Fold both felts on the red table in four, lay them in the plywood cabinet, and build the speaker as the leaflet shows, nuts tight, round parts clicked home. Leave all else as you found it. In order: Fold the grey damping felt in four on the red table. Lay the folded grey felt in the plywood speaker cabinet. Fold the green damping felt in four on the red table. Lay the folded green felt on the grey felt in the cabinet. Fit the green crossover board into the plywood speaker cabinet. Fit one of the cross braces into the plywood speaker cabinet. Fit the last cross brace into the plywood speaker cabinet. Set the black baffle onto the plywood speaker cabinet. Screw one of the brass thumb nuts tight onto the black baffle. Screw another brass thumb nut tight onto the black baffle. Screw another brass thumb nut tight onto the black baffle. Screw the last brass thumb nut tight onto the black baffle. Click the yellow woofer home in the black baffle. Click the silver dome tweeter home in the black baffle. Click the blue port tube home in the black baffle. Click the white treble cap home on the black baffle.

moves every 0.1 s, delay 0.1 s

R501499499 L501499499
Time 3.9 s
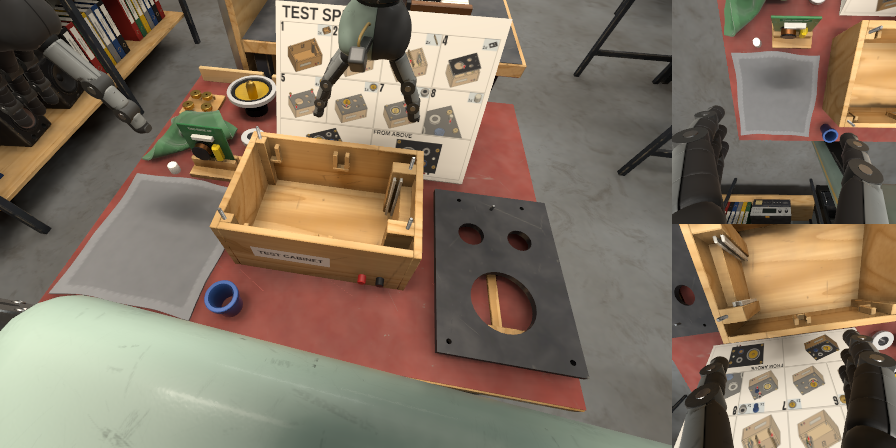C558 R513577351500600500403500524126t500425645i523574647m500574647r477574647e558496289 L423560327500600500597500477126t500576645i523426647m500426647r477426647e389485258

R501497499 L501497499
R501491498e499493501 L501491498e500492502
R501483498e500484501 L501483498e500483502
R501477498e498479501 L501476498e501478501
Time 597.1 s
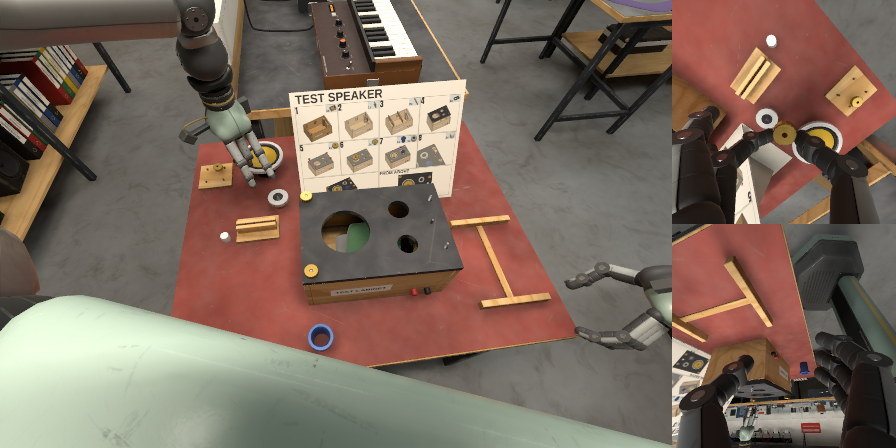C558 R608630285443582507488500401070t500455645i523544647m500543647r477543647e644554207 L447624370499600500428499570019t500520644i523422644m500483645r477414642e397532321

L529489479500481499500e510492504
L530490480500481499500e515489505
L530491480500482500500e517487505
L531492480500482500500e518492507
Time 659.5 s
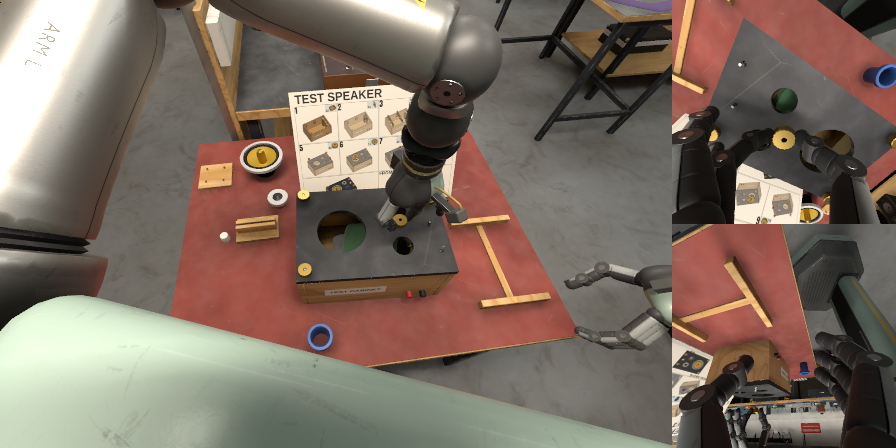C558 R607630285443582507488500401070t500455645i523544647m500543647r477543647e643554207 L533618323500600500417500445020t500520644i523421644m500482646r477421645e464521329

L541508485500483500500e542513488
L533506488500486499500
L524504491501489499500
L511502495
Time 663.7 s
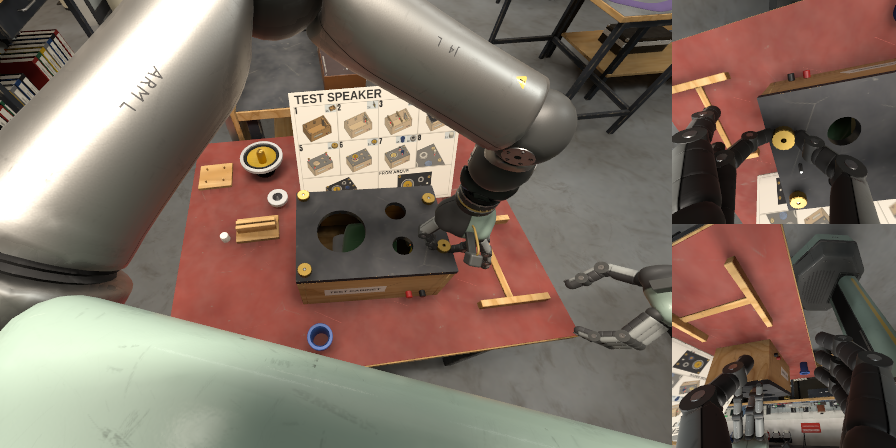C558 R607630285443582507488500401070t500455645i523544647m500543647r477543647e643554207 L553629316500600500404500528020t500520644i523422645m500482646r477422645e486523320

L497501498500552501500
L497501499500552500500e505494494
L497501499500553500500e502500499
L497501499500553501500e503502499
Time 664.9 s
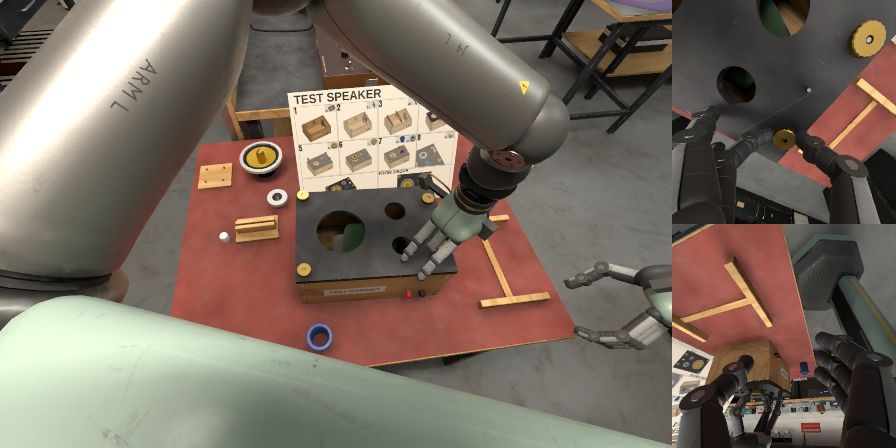C558 R607630285443582507488500401070t500455645i523544647m500543647r477543647e643554207 L553629317500600500587500550020t500520644i523422645m500482645r477422645e487517316

L497500500500553500500e501502500
L497501500500552501500e502503500
L497501500500552501500e503503500
L497500500500553500500e502502500
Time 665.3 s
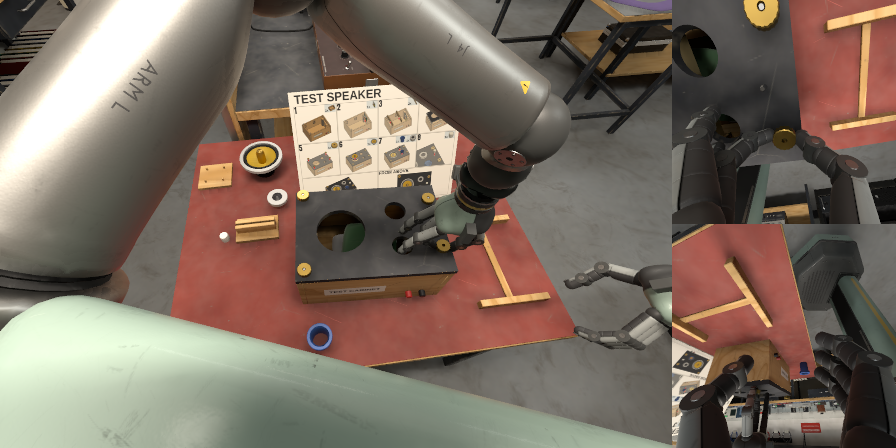C558 R607630285443582507488500401070t500455645i523544647m500543647r477543647e643554207 L553629317500600500597500475020t500520644i523422645m500482645r477422645e487517316

L497501500500553500500e502502500
L497501500500552500500e503500498
L498500500500552501500e503502499
L498500500500552501500
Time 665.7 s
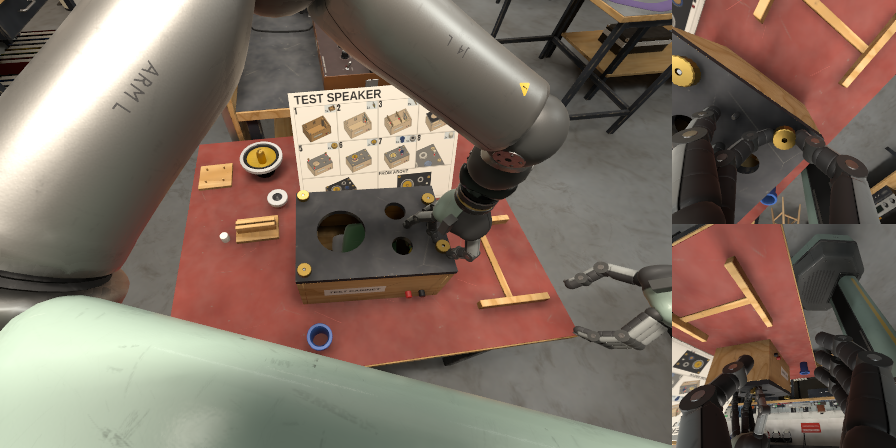C558 R607630285443582507488500401070t500455645i523544647m500543647r477543647e643554208 L553629317501600500551500414020t500520644i523422645m500482645r477422645e488517316

L497501500500550500500
L497500500500541500500
L497500500500530500500
L497500500500517500500
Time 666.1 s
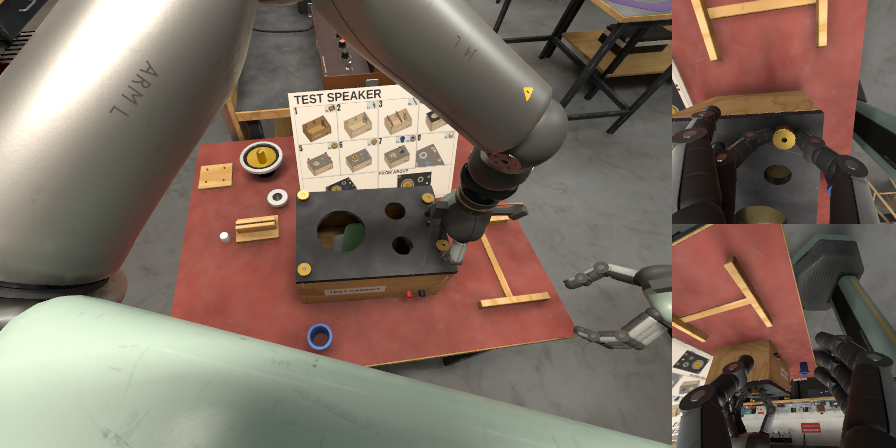C558 R607630285443582507488500401070t500455645i523544647m500543647r477543647e643554208 L554629317500600500487500401020t500520644i523422645m500482646r477422645e489514314

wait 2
L496500500t500484494m500522491
L496499499t500495499m500508498
Lt500501500m500500501
L496500499500496501500m500500499
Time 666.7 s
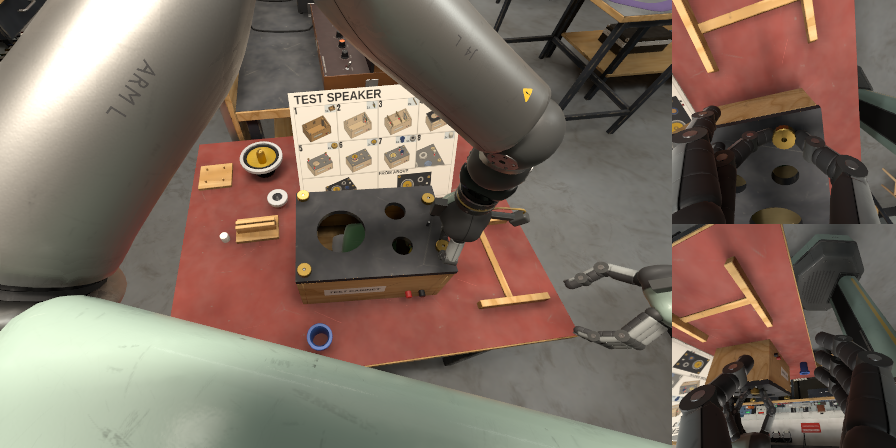C558 R607630285443582507488500401070t500455645i523544647m500543647r477543647e643554208 L553629317501600500478500403021t500521644i523422645m500481646r477422645e489513312

L496500499500478501500m500500499
L498499499500459500500t500501499m500500499
L499499499500450499500t500503500m500498500
L499499499500449499500t500504500
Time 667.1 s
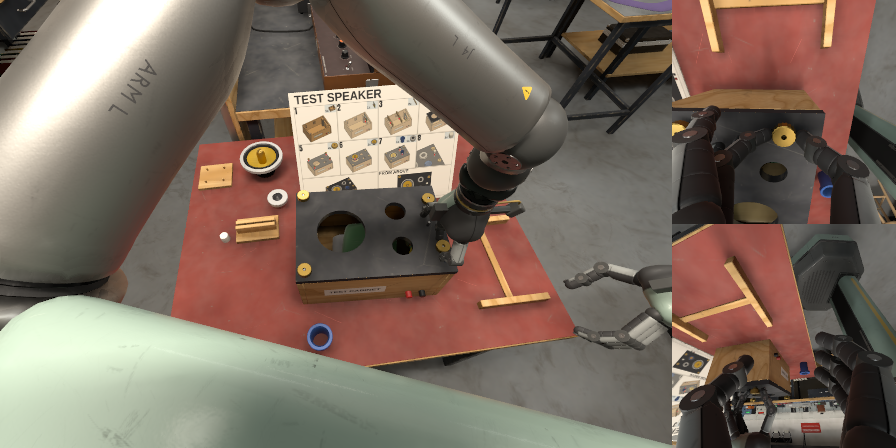C558 R607630285443582507488500401070t500455645i523544647m500543647r477543647e643554207 L553629317500600500510500400025t500522644i523422645m500479646r477422645e488515315

L499499500500449500500
L499499499501448500500t500501500i500493496m500498500r500493497
L499500499501449500500t500501500i500486492m500498500r500486493
L499500499500449500500t500501501i500486492r500486492
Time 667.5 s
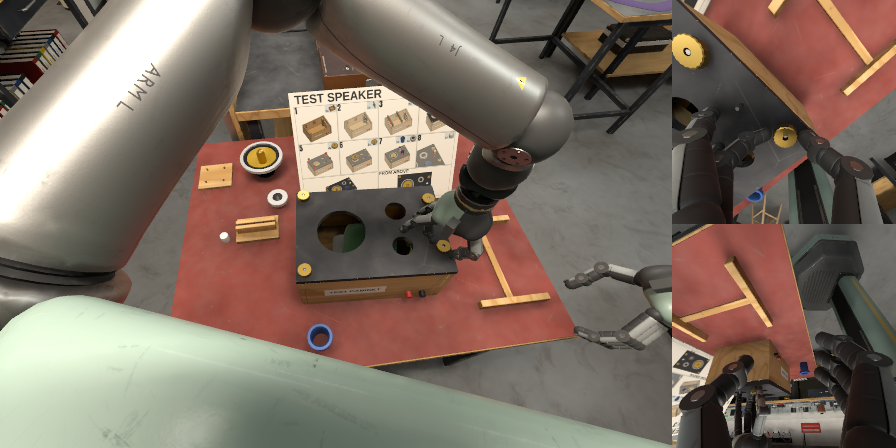C558 R607630285443582507488500401070t500455645i523544647m500543647r477543647e643554207 L553629317500600500577500437030t500525644i523421645m500478646r477421644e486522319

L499499499500448500500i500487491m500498501r500487491
L499499499501448500500i500489492r500489492
L499499499501448500500i500491493r500491493
L499499499500449500500i500494495e500511503
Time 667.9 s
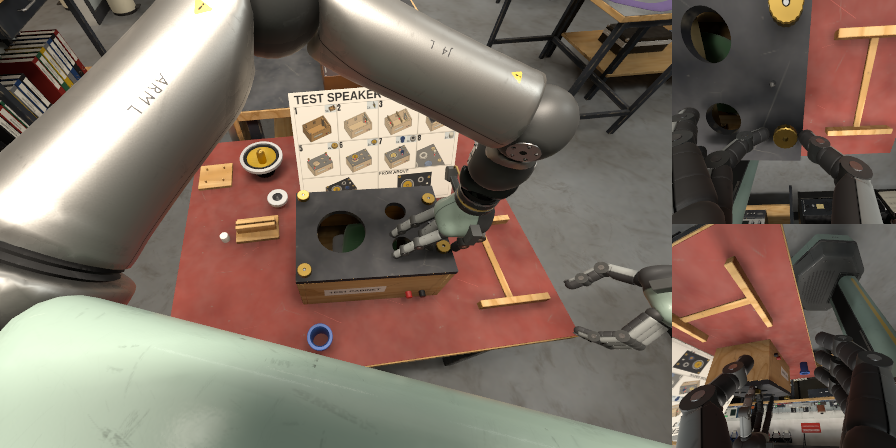C558 R607630285443582507488500401070t500455645i523544647m500543647r477543647e643554207 L553629317500600500600500510034t500526645i523404634m500475647r477403634e485529323

L499499499500448499500r500498498e501503500
L499499499501448499500i500498498r500497497e501502500
L498499499501448500500e502501499
L498499499500448500500e503498498
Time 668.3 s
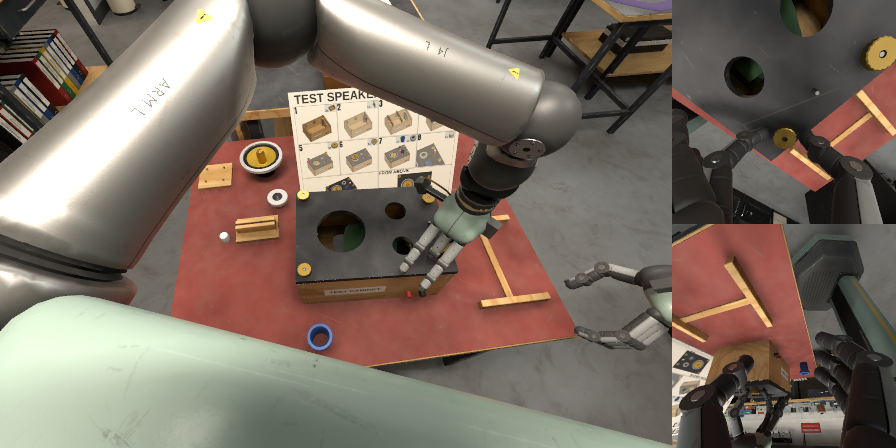C558 R607630285443582507488500401070t500455645i523544647m500543647r477543647e643554207 L553629317500600500564500577034t500527645i523398630m500475647r477400632e484532324

L499500499500449500500e502500499
L499499499500448500500e502500499
L499499499500448500500e501502500
L499499499501448499500e501502500
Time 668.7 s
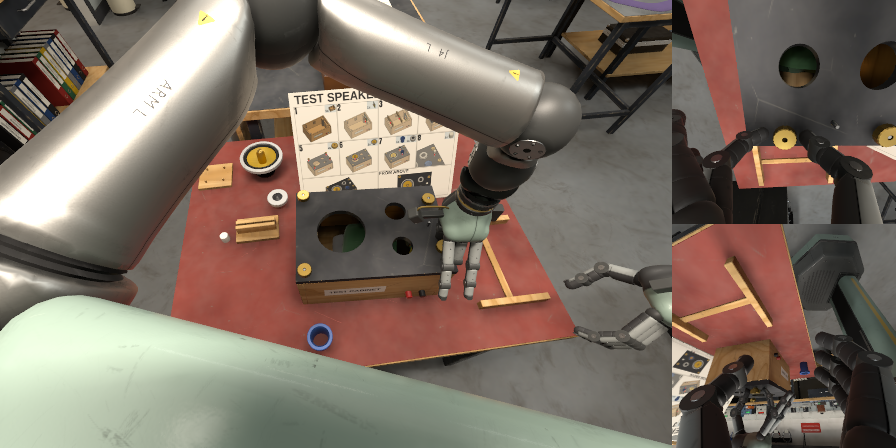C558 R607630285443582507488500401070t500455645i523544647m500543647r477543647e643554207 L553629317500600500491500600034t500527645i523398629m500475647r477400631e484531324

L498500499501447499500e501502500
L498499499500448500500e501500499
L499499500500448500500e502501499
L499499500500449500500e502501499
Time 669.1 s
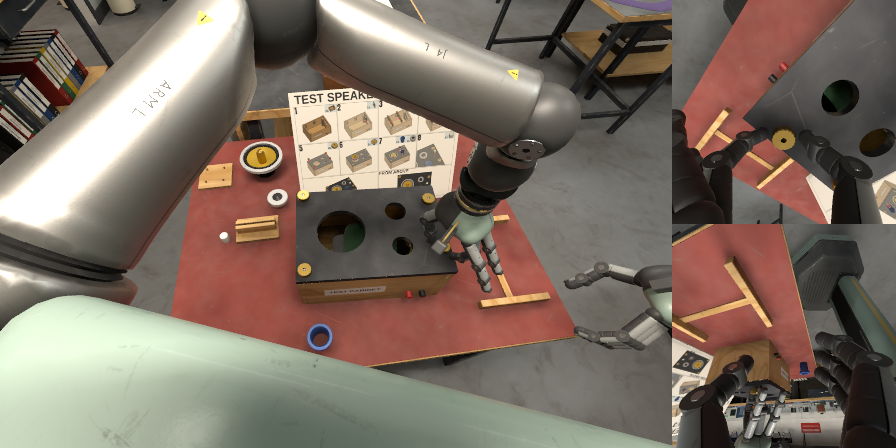C558 R607630285443582507488500401070t500455645i523544647m500543647r477543647e643554207 L553629317500600500423500564034t500527645i523398629m500475647r477400631e484532324

L499499499500448499500e501502500
L498499499501448499500e501501500
L498499499500448500500e501501500
L498500499500448500500
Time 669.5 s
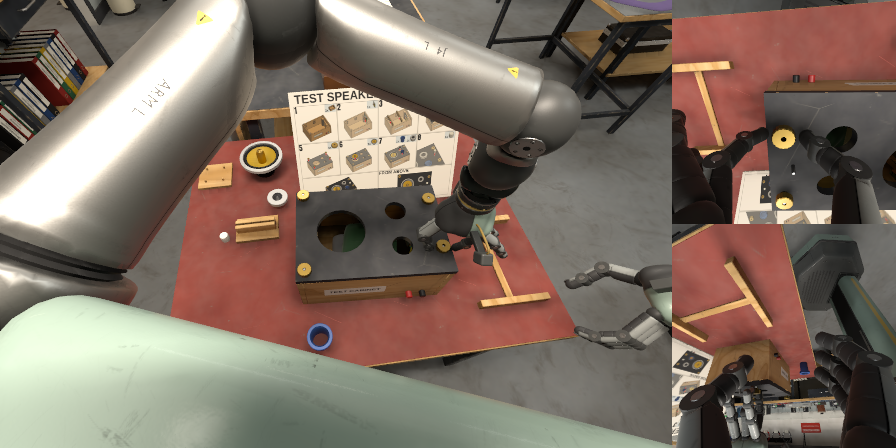C558 R607630285443582507488500401070t500455645i523544647m500543647r477543647e643554207 L553629317500600500400500492034t500527645i523398629m500475647r477400631e484532324

L499500499500448500500e501503500
L499499499500452499500
L499498499501470500500
hold
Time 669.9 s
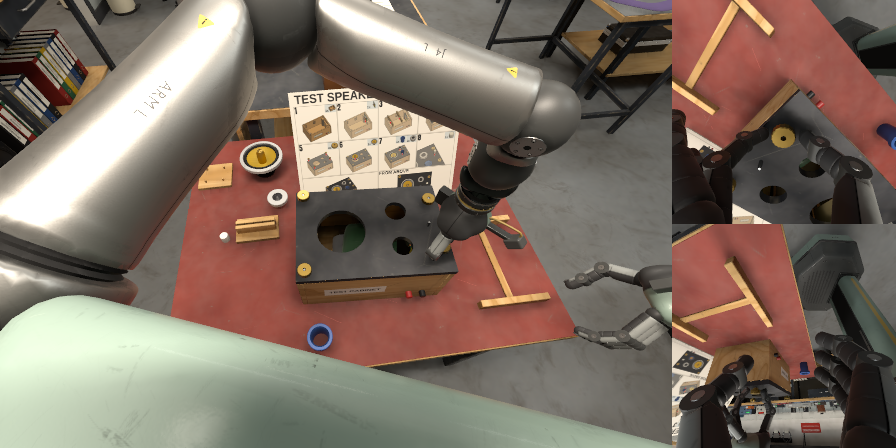C558 R607630285443582507488500401070t500455645i523544647m500543647r477543647e643554207 L553629317500600500434500425034t500527645i523398629m500475647r477400631e483534325

hold
hold
Lt500496500m500504500r500498498
Lt500493500m500508500
Lt500490500m500511500
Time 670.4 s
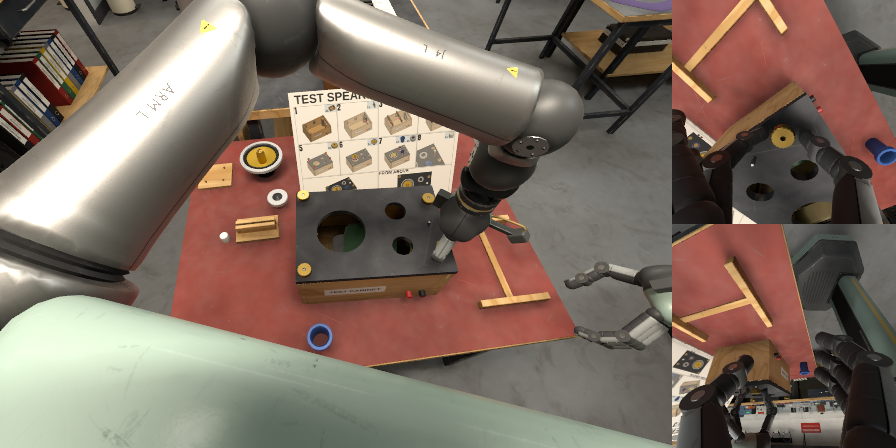C558 R607630285443582507488500401070t500455645i523544647m500543647r477543647e643554207 L553629317500600500441500419033t500526645i523398629m500475647r477400631e484534325

Lt500495500m500503500r500497497
Lt500499500m500503499
Lt500489496i500502502m500520492r500498498
Lt500479490i500504503m500535482r500501501
Lt500471485i500506505m500544473r500504503
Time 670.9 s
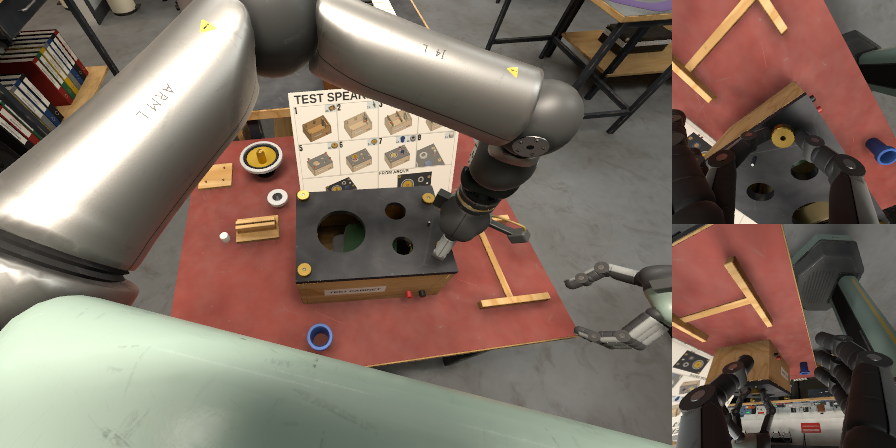C558 R607630285443582507488500401070t500455645i523544647m500543647r477543647e643554207 L553629317500600500441500419023t500520645i523398629m500480647r477401632e484534325

L498499499500506499500i500506505m500542474r500506504
L498499499500516499500i500506505m500543474r500506505e502492497
L498499499500530500500i500507505r500507504
L499499499500543501500i500507504r500507504
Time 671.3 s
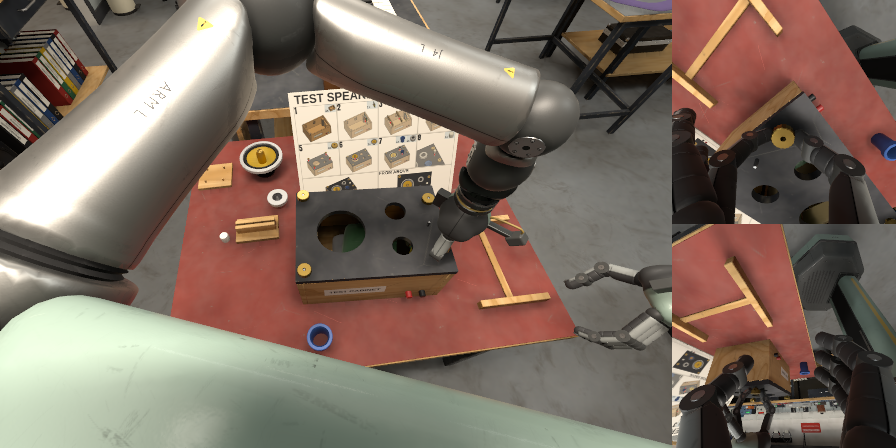C558 R607630285443582507488500401070t500455645i523544647m500543647r477543647e643554207 L553629317501600500433500426020t500519644i523405635m500481647r477407637e483533324

L499499499499550501500i500507504r500507504
L499499499499552500500i500507504r500507504e504485493
L499499499500552500500i500506503r500507504
L498499499500553500500i500505503
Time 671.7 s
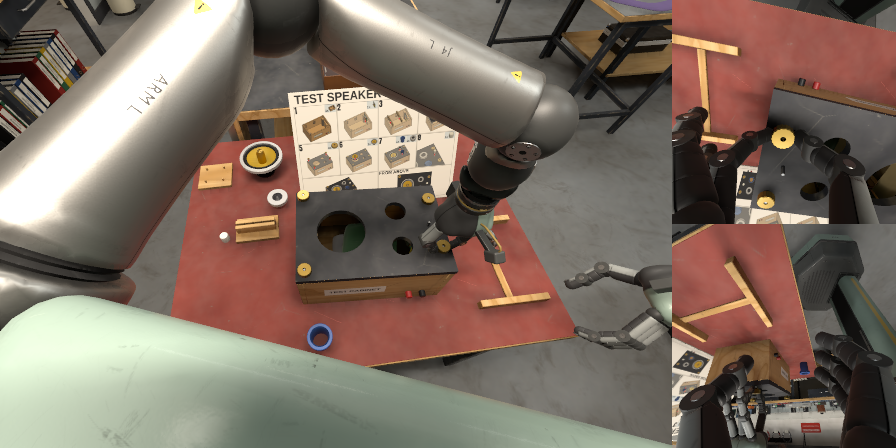C558 R607630285443582507488500401070t500455645i523544647m500543647r477543647e643554207 L553629317500600500401500488020t500519644i523413640m500481647r477415642e485527322

L498499499499553500500i500504503r500504502e506485490
L498499499500554501500
L498499498500553501500i500505503
L498499498500552500500e506493493
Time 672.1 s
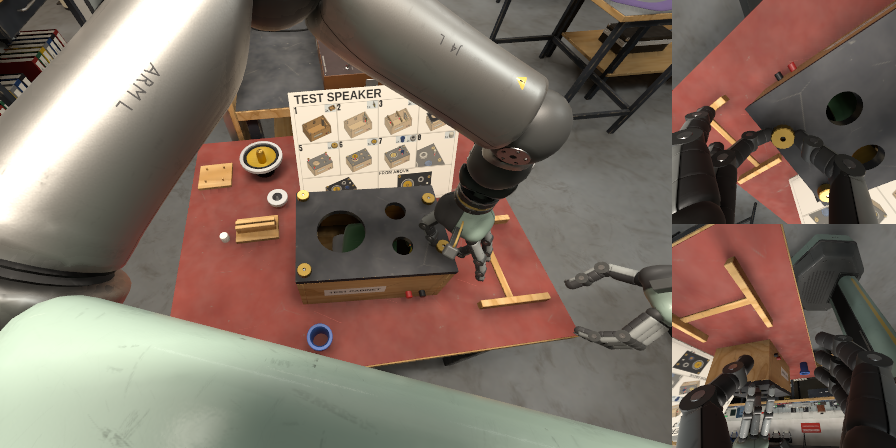C558 R607630285443582507488500401070t500455645i523544647m500543647r477543647e643554207 L553629317500600500423500563020t500519644i523418643m500481647r477421645e487520318

L498499499500553500500e504496496
L498499498500553500500e503499498
L498499498500553501500e502503500
L498499498500553501500
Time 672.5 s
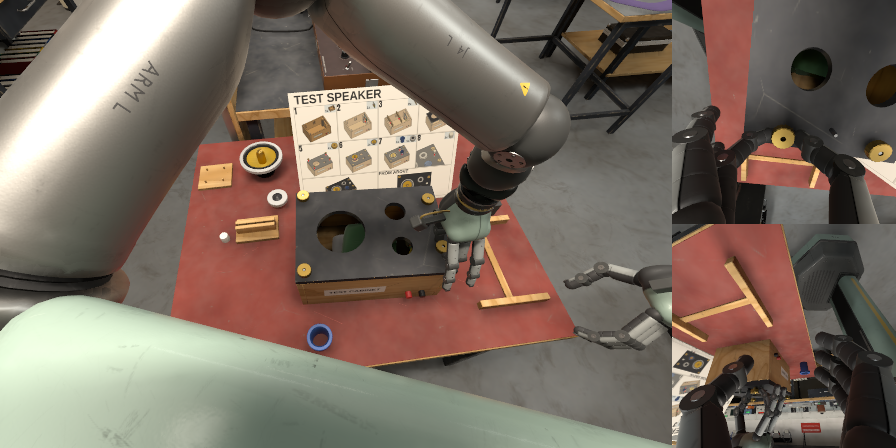C558 R607630285443582507488500401070t500455645i523544647m500543647r477543647e643554207 L553629317500600500491500600020t500519644i523422645m500481647r477421645e487517316

L498499498500553500500e503500498
L497499498500553500500e500504502
L497499499500552500500e501502500
L498499499500553500500e502501499
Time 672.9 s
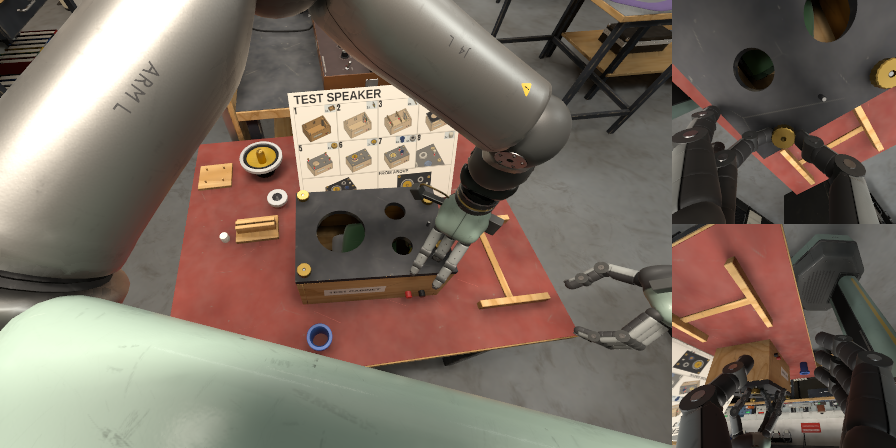C558 R607630285443582507488500401070t500455645i523544647m500543647r477543647e643554207 L553629317500600500565500576020t500519644i523422645m500482647r477421645e488517316

L498499499500553500500e502504501
L498499499500554500500e502501499
L498499499500553500500e502500499
L498499499500553500500e501503501
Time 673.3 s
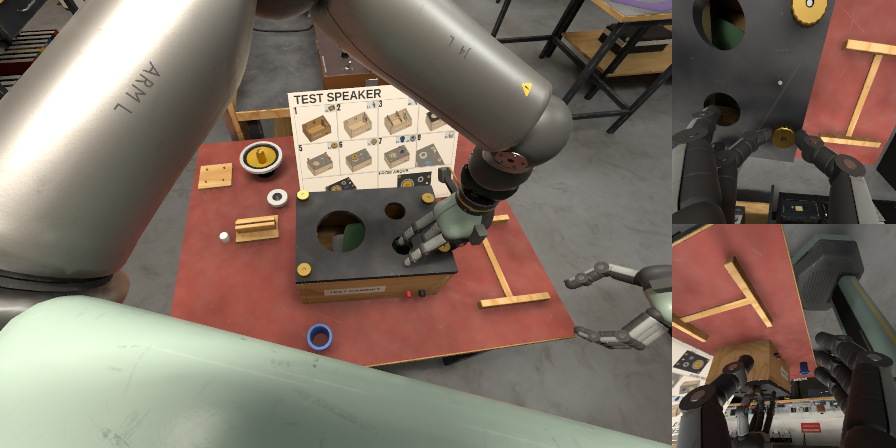C558 R607630285443582507488500401070t500455645i523544647m500543647r477543647e643554207 L553629317500600500600500506020t500519644i523422645m500482647r477421645e488517316

L498499500500553500500e501501500
L498499500500553500500e502501499
L498499500500553500500e501503501
L498499500500553500500
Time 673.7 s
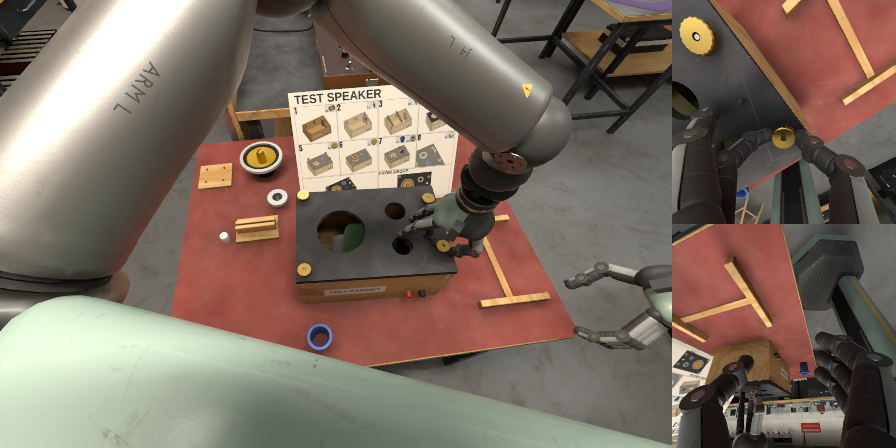C558 R607630285443582507488500401070t500455645i523544647m500543647r477543647e643554207 L553629317500600500574500433020t500519644i523422645m500482647r477421645e488517316

L498499500500553500500
L498499500500553500500
L498499500499547500500
L498499500499536500500
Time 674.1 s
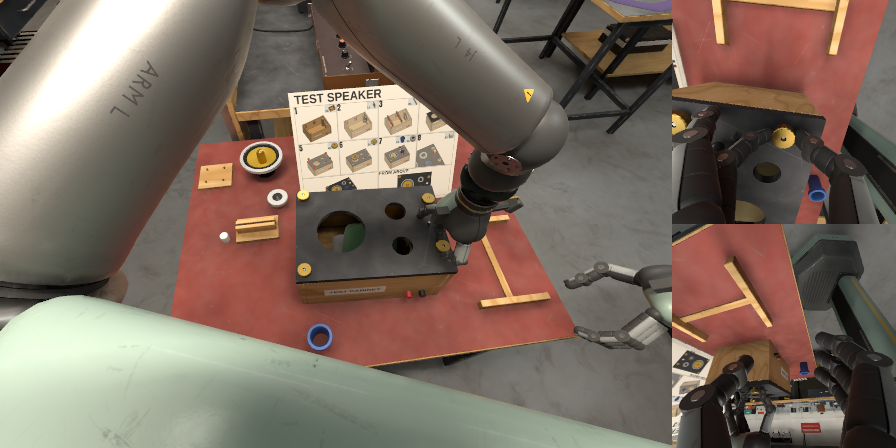C558 R607630285443582507488500401070t500455645i523544647m500543647r477543647e643554207 L553629317500600500502500400020t500519644i523422645m500482647r477421645e490514313

L499499500500523500500
L499499500500509500500
L499499500500502500500
hold
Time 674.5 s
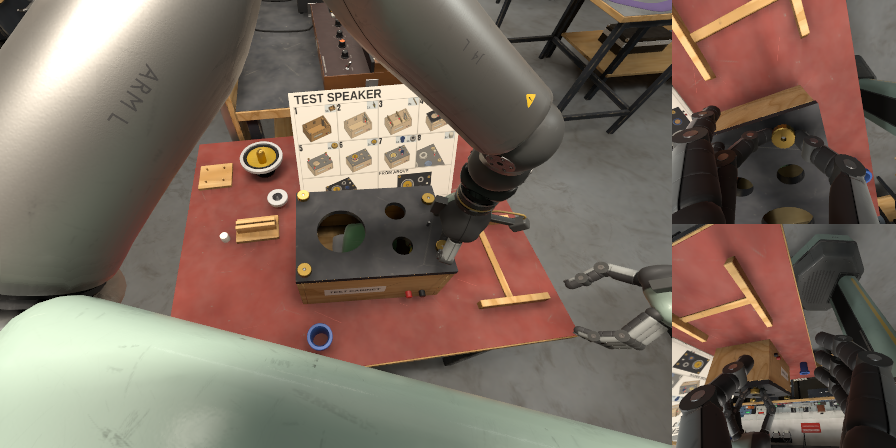C558 R607630285443582507488500401070t500455645i523544647m500543647r477543647e643554208 L553629317500600500466500406020t500519644i523422645m500482647r477421645e491511310

hold
L498499500t500485494m500523490
L497499500t500499500m500501500
Lt500501500m500499500
L497499499500496500500
L498499499500478500500t500500499
L499499499500458499500t500500499m500500499
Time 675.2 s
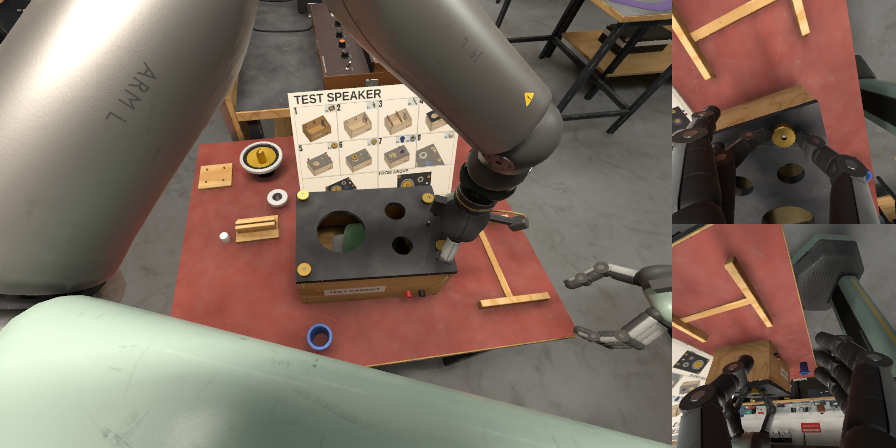C558 R607630285443582507488500401070t500455645i523544647m500543647r477543647e643554208 L553629317500600500468500405024t500521645i523422645m500479647r477421645e490511310

L499499499501449499500t500504500i500498499m500496500r500498499
L499499499501447500500t500506500i500487493m500494500r500488493
L500499499500447500500t500506500i500483490m500496500r500486492
L500499499500448500500t500503500i500483489r500485490
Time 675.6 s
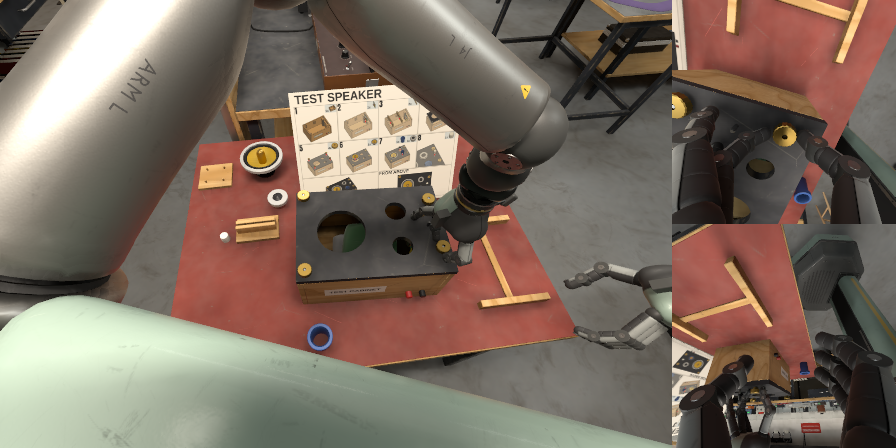C558 R607630285443582507488500401070t500455645i523544647m500543647r477543647e643554207 L553629317500600500538500407031t500525645i523418644m500476647r477418643e488516315

L499500499501448500500i500489492r500487491
L498500498501447500500t500499500i500492493r500490492
L499499499500447499500r500494495
L499499499500448499500i500496497r500498498
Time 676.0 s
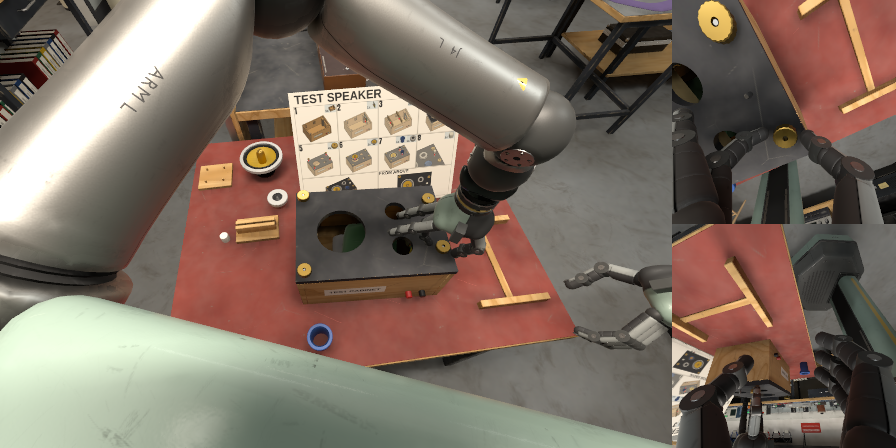C558 R607630285443582507488500401070t500455645i523544647m500543647r477543647e643554207 L553629317500600500593501462035t500528645i523401632m500475647r477400631e486523320

L499499499501448500500
L499499499501447500500
L499499499500447500500r500496496
L499500499500448500500e501506501
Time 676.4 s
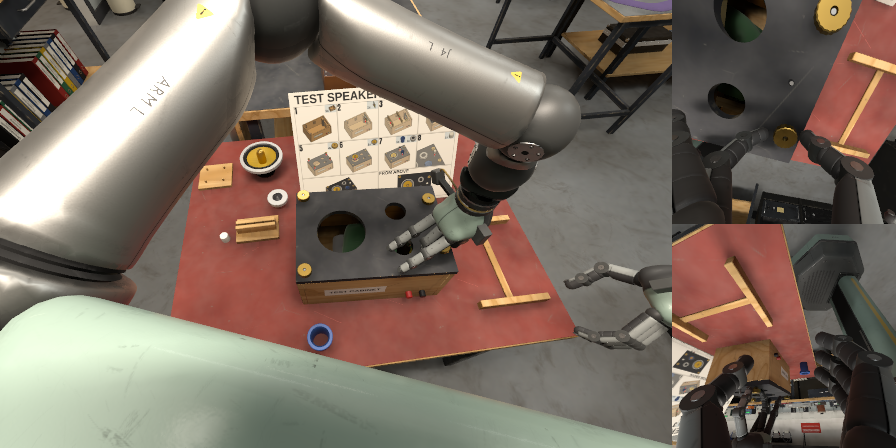C558 R607630285443582507488500401070t500455645i523544647m500543647r477543647e643554207 L553629317500600500592500540035t500527645i523397629m500475647r477400632e484531323

L499500499500447500500e504497497
L499499499501447500500e502498498
L499499499501447500500e501500499
L498499499500447499500e501502500
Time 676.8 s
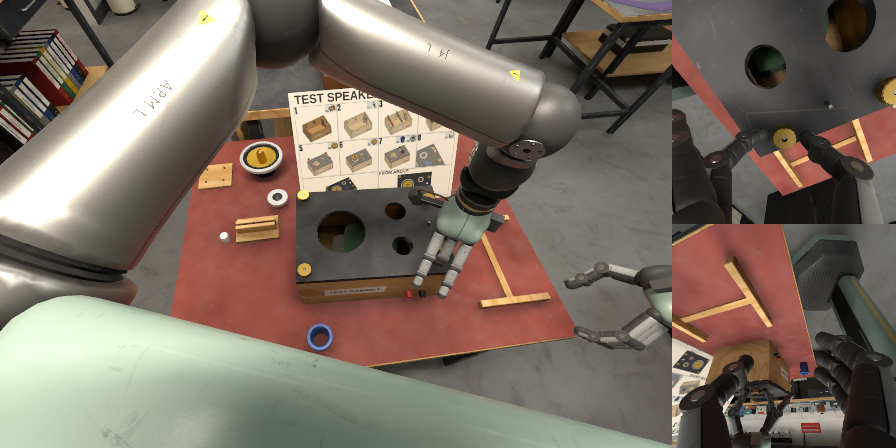C558 R607630285443582507488500401070t500455645i523544647m500543647r477543647e643554207 L553629317500600500535500594035t500527645i523397629m500475647r477400632e484532324

L498499499500447499500e501501500
L498499499500447500500e502503500
L499499500500447500500e503499498
L499499499501447500500e502501499
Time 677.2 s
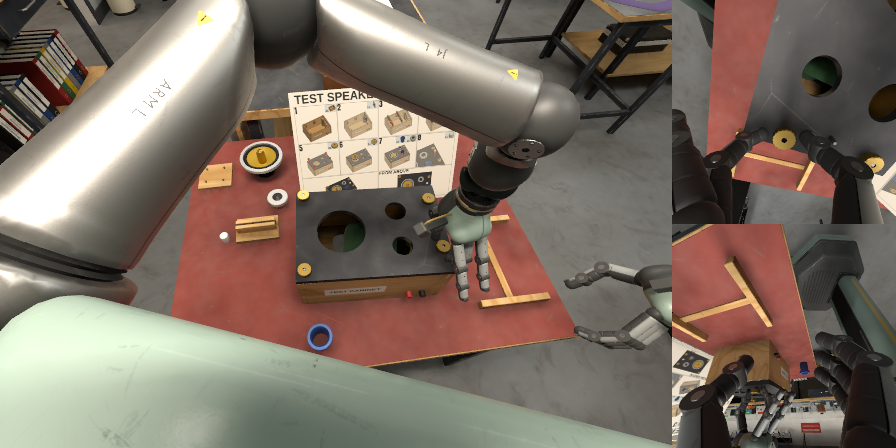C558 R607630285443582507488500401070t500455645i523544647m500543647r477543647e643554207 L553629317500600500457500591035t500527645i523397629m500475647r477400632e484532324

L499499499501447500500e502500499
L499499499500446499500e501502500
L498499499500447499500e500500500
L498499499500447500500e501503500
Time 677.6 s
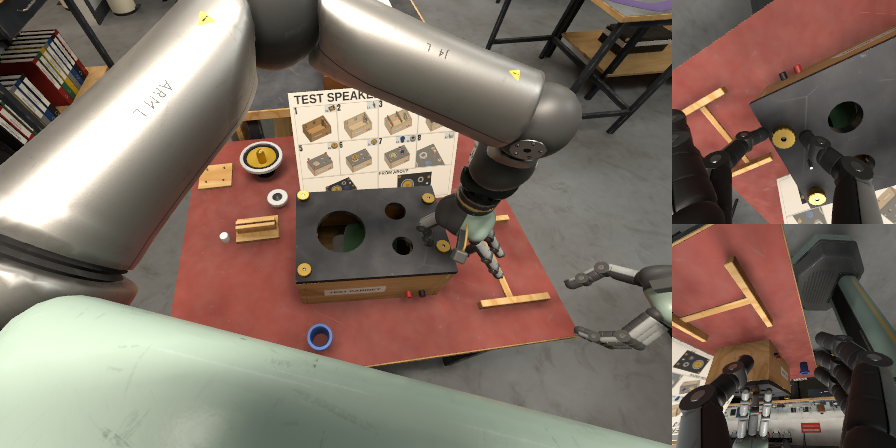C558 R607630285443582507488500401070t500455645i523544647m500543647r477543647e643554207 L553629317500600500405500533035t500527645i523397629m500475647r477400632e484532324

L498499500500448500500e502500499
L499500499500447500500
L499499499501447500500e501510502
L499500499501451499500
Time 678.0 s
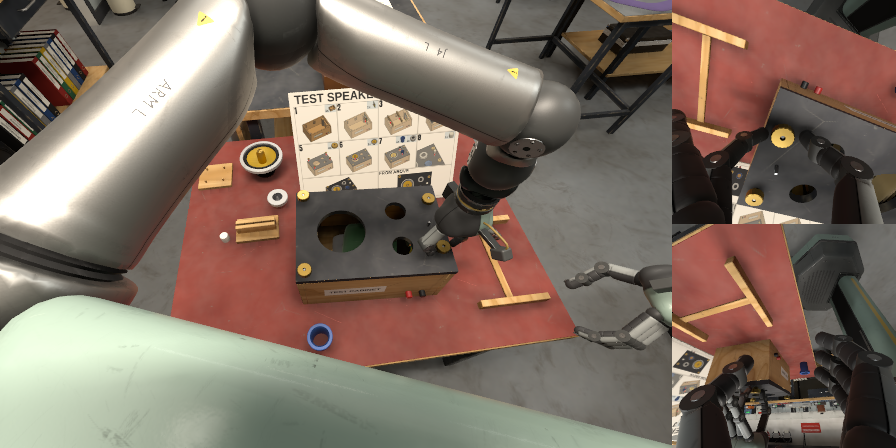C558 R607630285443582507488500401070t500455645i523544647m500543647r477543647e643554207 L553629317500600500411500455035t500527645i523397629m500475647r477400632e484533324

L499499499501469499500
L498499499500489500500
hold
hold
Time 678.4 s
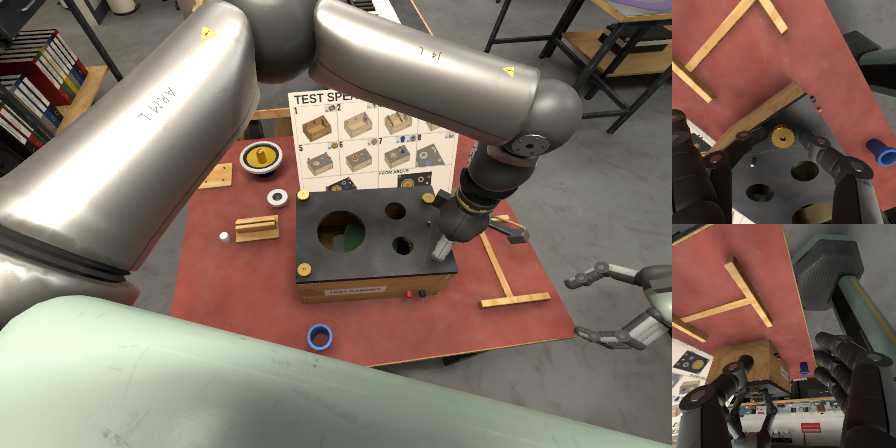C558 R607630285443582507488500401070t500455645i523544647m500543647r477543647e643554207 L553629317500600500442500419035t500527645i523397629m500475647r477400632e483536325

Lt500499500m500502500r500497497
Lt500495500m500505500
Lt500492500m500509500
Lt500490500m500510500
Lt500498499i500501501m500505498r500497497
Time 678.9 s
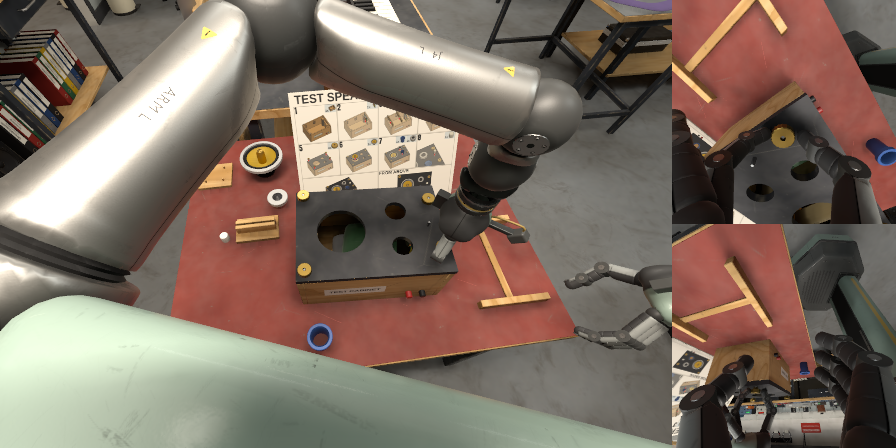C558 R607630285443582507488500401070t500455645i523544647m500543647r477543647e643554207 L553629317500600500441500419027t500523645i523397629m500478647r477401632e483536325

Lt500491496i500503503m500518492r500499499
Lt500482491i500506505m500531483r500502502
Lt500476489i500507506m500537479r500505504
L498499499500502500500t500477489i500507505m500537479r500506504
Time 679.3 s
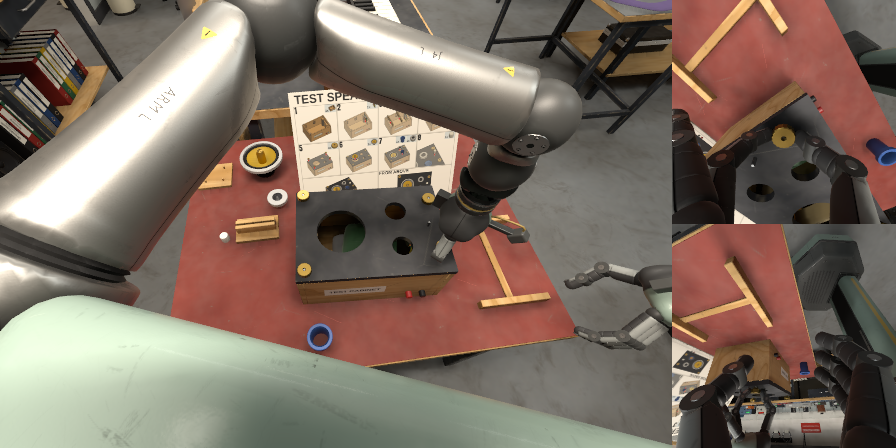C558 R607630285443582507488500401070t500455645i523544647m500543647r477543647e643554207 L553629317500600500441500419021t500520644i523400632m500481646r477403634e483536325

L498499499500511500500t500475488i500506505m500539478r500506504
L498498499500523500500i500507505r500506504
L499498499500537500500i500507504r500507504e503489496
L498499499500547500500i500505503r500507504
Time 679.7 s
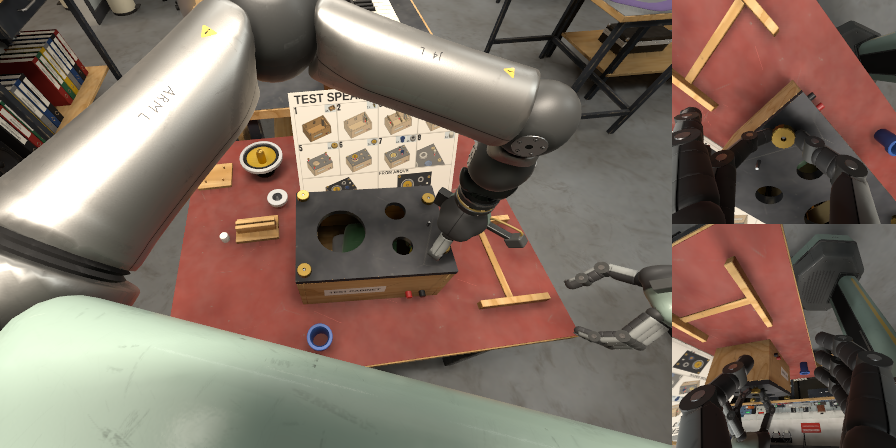C558 R607630285443582507488500401070t500455645i523544647m500543647r477543647e643554207 L553629317500600500428500430020t500520644i523408638m500481646r477410639e483535325

L498499499499551500500t500474487i500504502m500540477r500505503e505484493
L498499499499552501500t500474488i500505503r500505503
L498498499500553500500
L498498499500553500500
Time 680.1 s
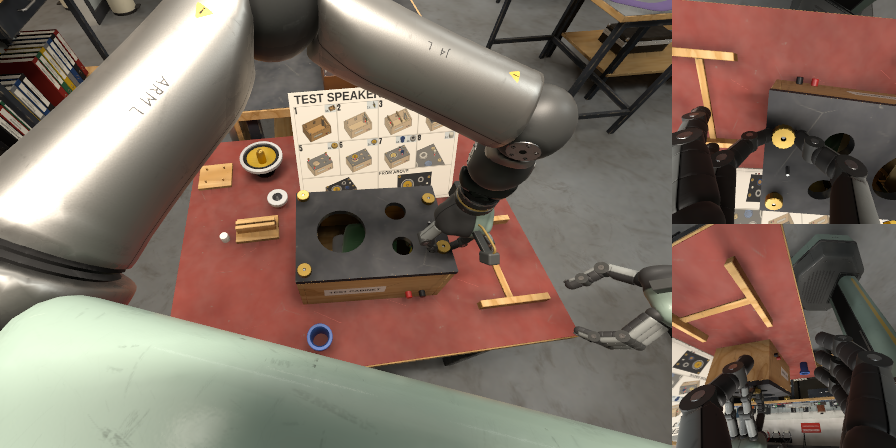C558 R607630285443582507488500401070t500455645i523544647m500543647r477543647e643554207 L553629317500600500400500498020t500519644i523415642m500481646r477417643e485529323

L498499499500553500500e507484490
L498499499500553500500
L498499499500553501500
L498499499500554501500
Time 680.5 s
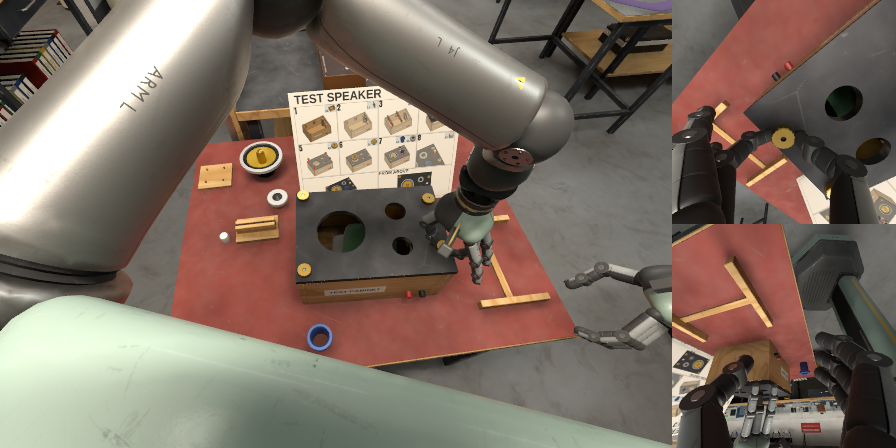C558 R607630285443582507488500401070t500455645i523544647m500543647r477543647e643554207 L553629317500600500429500570020t500519644i523418644m500481646r477419644e486522319

L498499499500554500500
L498499499500553500500e504495495
L498499499500553500500e503501498
L498499499500553500500e501504501
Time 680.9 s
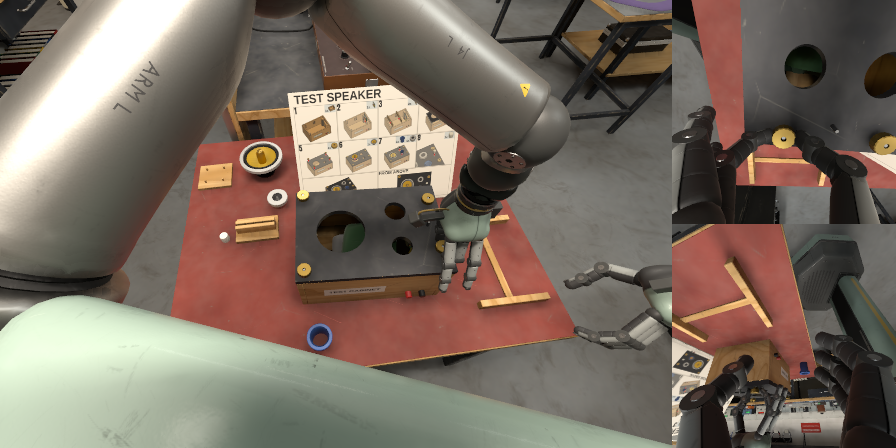C558 R607630285443582507488500401070t500455645i523544647m500543647r477543647e643554207 L553629317500600500501500600020t500519644i523418644m500482646r477419644e488517316

L498499499500552500500e502501499
L498499499500553500500e503500498
L498499499500553500500e502502500
L498499499500553500500e502502500
